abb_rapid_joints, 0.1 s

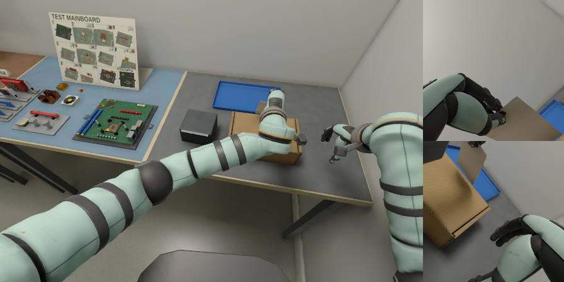R joints 18 30 4 123 67 -119 57, 459 -302 151, 0 0 -100, 100 0 0, 60, tips 13 3 105, 17 75 105, 3 76 106. L joints 60 -4 -53 70 -9 -79 97, 589 -148 195, 66 -7 -75, -74 8 -67, 0, tips 12 -36 103, 18 -42 104, 3 -44 104. Torso joints 270. Base. Camera 122 4 607, 60 5 -80, 7 -100 -1
T_ROB_R: MoveAbsJ [18.2,30.3,3.9,122.9,66.6,-118.6,57.2], vmax, fine, tool0;
T_ROB_R: g_MoveTo 60.1;
T_ROB_R: Set_thumb [12.8,3.0,104.7];
T_ROB_R: Set_index [17.2,75.1,104.9];
T_ROB_R: Set_middle [3.3,76.3,105.7];
T_ROB_L: MoveAbsJ [59.8,-4.3,-53.1,70.5,-8.8,-79.4,96.7], vmax, fine, tool0;
T_ROB_L: g_MoveTo 0.0;
T_ROB_L: Set_thumb [12.5,-35.8,103.2];
T_ROB_L: Set_index [18.5,-42.2,104.2];
T_ROB_L: Set_middle [2.5,-44.1,104.0];
Set_torso [270.1];
Set_base [0.0,0.0,0.0];

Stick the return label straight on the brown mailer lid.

T_ROB_R: g_MoveTo 60.6;
T_ROB_R: Set_thumb [12.9,3.0,104.7];
T_ROB_R: Set_index [17.2,74.9,104.9];
T_ROB_R: Set_middle [3.3,76.1,105.7];
T_ROB_L: MoveAbsJ [59.7,-5.2,-53.1,68.8,-9.9,-79.5,98.3], vmax, fine, tool0;
T_ROB_L: Set_thumb [16.5,-58.7,91.2];
T_ROB_L: Set_index [15.7,-26.9,95.6];
T_ROB_L: Set_middle [3.9,-35.2,99.1];
Set_base [0.0,-0.1,0.0];
